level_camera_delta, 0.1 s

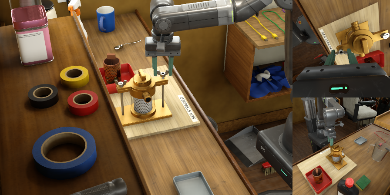R 31 887 1347, 0 100 0, -100 0 0, 38. Base. Camera 1959, -2 59 80, 100 3 0

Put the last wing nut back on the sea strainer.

R500505500500500500490 B500500500
